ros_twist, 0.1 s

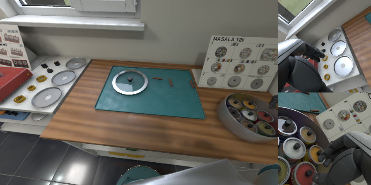R 262 -649 114, 4 -3 -100, 98 22 3, 24, tips 15 27 124, 24 66 125, 6 66 126. L 387 415 398, 0 0 -100, -100 0 0, 96, tips 15 12 123, 21 -106 124, 4 -106 125. Base. Head -11 50. Camera 169 -15 494, 62 -13 -77, -20 -98 0

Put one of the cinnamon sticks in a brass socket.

right_twist: {linear: {x: 0.000, y: 0.000, z: 0.000}, angular: {x: 0.00, y: 0.00, z: 0.00}}
right_gripper: {position: 0.024}
right_thumb: {thumb_x: 0.000, thumb_y: 0.000, thumb_z: 0.000}
right_index: {index_x: 0.000, index_y: 0.010, index_z: 0.005}
right_middle: {middle_x: 0.000, middle_y: 0.000, middle_z: 0.000}
left_twist: {linear: {x: 0.000, y: 0.000, z: 0.000}, angular: {x: 0.00, y: 0.00, z: 0.00}}
left_gripper: {position: 0.096}
left_thumb: {thumb_x: 0.000, thumb_y: 0.000, thumb_z: 0.000}
left_index: {index_x: 0.000, index_y: 0.000, index_z: 0.000}
left_middle: {middle_x: 0.000, middle_y: 0.000, middle_z: 0.000}
cmd_vel: {linear: {x: 0.000, y: 0.000}, angular: {z: 0.00}}
head: {pan: 0.00, tilt: 0.00}
